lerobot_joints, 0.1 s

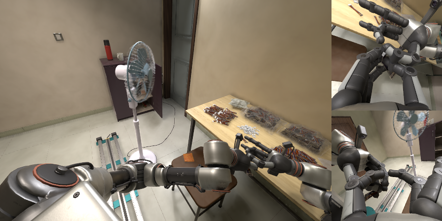R joints 83 24 -130 68 34 71 149, 614 -7 934, -23 97 7, 93 24 -27, 5, tips 0 -13 129, 23 102 129, 0 10 130, -23 102 130. L joints 35 15 -57 121 11 -78 152, 586 -26 907, 66 -47 -59, -30 -88 37, 0, tips 0 0 140, 23 -3 146, 0 -12 149, -23 2 144. Torso joints 636. Base. Camera 122 53 1385, 67 49 -55, 59 -81 0
{"right_j1.pos": 82.8, "right_j2.pos": 23.7, "right_j3.pos": -129.6, "right_j4.pos": 68.3, "right_j5.pos": 34.5, "right_j6.pos": 71.2, "right_j7.pos": 148.8, "right_grip.pos": 4, "right_thumb_x.pos": 0.0, "right_thumb_y.pos": -12.6, "right_thumb_z.pos": 128.9, "right_index_x.pos": 23.0, "right_index_y.pos": 102.3, "right_index_z.pos": 129.1, "right_middle_x.pos": 0.0, "right_middle_y.pos": 10.2, "right_middle_z.pos": 130.5, "right_ring_x.pos": -23.0, "right_ring_y.pos": 101.8, "right_ring_z.pos": 129.9, "left_j1.pos": 34.9, "left_j2.pos": 15.1, "left_j3.pos": -57.4, "left_j4.pos": 121.2, "left_j5.pos": 11.4, "left_j6.pos": -77.8, "left_j7.pos": 152.2, "left_grip.pos": 0, "left_thumb_x.pos": 0.0, "left_thumb_y.pos": -0.1, "left_thumb_z.pos": 140.0, "left_index_x.pos": 23.0, "left_index_y.pos": -3.3, "left_index_z.pos": 146.5, "left_middle_x.pos": 0.0, "left_middle_y.pos": -11.5, "left_middle_z.pos": 148.7, "left_ring_x.pos": -23.0, "left_ring_y.pos": 2.4, "left_ring_z.pos": 143.8, "t1.pos": 635.9, "forward.pos": 0.0, "left.pos": 0.0, "turn_left.pos": 0.0}

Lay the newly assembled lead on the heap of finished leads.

{"right_j1.pos": 83.6, "right_j2.pos": 24.2, "right_j3.pos": -129.1, "right_j4.pos": 68.5, "right_j5.pos": 34.3, "right_j6.pos": 71.4, "right_j7.pos": 149.5, "right_grip.pos": 5, "right_thumb_x.pos": 0.0, "right_thumb_y.pos": -14.0, "right_thumb_z.pos": 128.5, "right_index_x.pos": 23.0, "right_index_y.pos": 103.0, "right_index_z.pos": 128.6, "right_middle_x.pos": 0.0, "right_middle_y.pos": 10.4, "right_middle_z.pos": 130.7, "right_ring_x.pos": -23.0, "right_ring_y.pos": 103.5, "right_ring_z.pos": 128.3, "left_j1.pos": 35.4, "left_j2.pos": 15.2, "left_j3.pos": -57.1, "left_j4.pos": 121.6, "left_j5.pos": 11.5, "left_j6.pos": -78.1, "left_j7.pos": 152.1, "left_grip.pos": 0, "left_thumb_x.pos": 0.0, "left_thumb_y.pos": -16.9, "left_thumb_z.pos": 128.7, "left_index_x.pos": 23.0, "left_index_y.pos": 9.9, "left_index_z.pos": 139.3, "left_middle_x.pos": 0.0, "left_middle_y.pos": 9.4, "left_middle_z.pos": 139.0, "left_ring_x.pos": -23.0, "left_ring_y.pos": 9.7, "left_ring_z.pos": 139.6, "t1.pos": 635.9, "forward.pos": 0.0, "left.pos": -0.2, "turn_left.pos": 0.0}
